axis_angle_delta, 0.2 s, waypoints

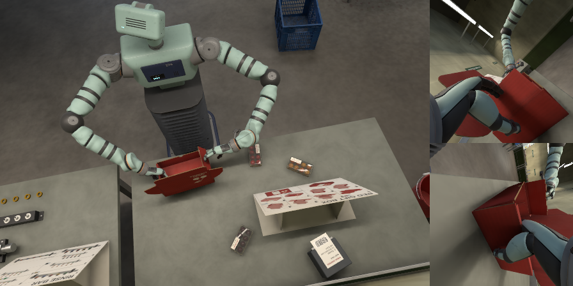R 540 -124 819, 47 5 -88, -5 100 3, 5, tips 10 34 104, 18 51 105, 4 52 105. L 500 144 907, 11 -56 -82, -16 81 -57, 63, tips 12 -1 105, 18 -76 106, 3 -77 105. Base. Camera 1011 179 2096, -44 -1 -90, 17 98 -9

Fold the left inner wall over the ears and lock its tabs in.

right position: -0.1 0.1 0.0; rotation: 0.35 -0.92 0.16 0.2; gripper: 0.0; thumb: 0.1 0.9 -0.3; index: -0.1 -0.3 -0.1; middle: 0.0 -0.4 -0.2
left position: 0.6 -3.7 -2.4; rotation: 0.71 0.05 -0.70 5.8; gripper: 6.4; index: 0.0 -0.2 0.0; middle: 0.0 0.0 0.0
base: 0.0 0.0 0.0
